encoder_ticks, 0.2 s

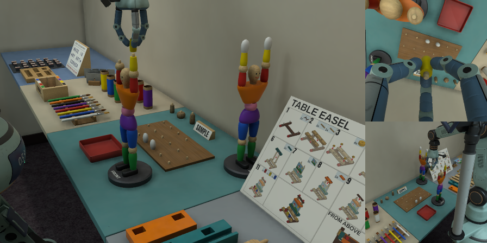R joints -13 3 106 -2 64 -82, 398 88 385, 0 0 -100, -10 99 0, 14, tips 0 -15 146, 14 8 147, -12 7 147. Torso joints 287. Base. Camera 318 -963 593, 20 90 -40, 98 -20 2
1902,2084,3257,2027,2773,1111,14,0,-15,146,14,8,147,-12,7,147,287,0,0,2048

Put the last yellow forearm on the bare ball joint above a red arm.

1947,2024,3293,2031,2802,1064,1,0,-10,144,6,4,143,-5,3,143,287,0,0,2048
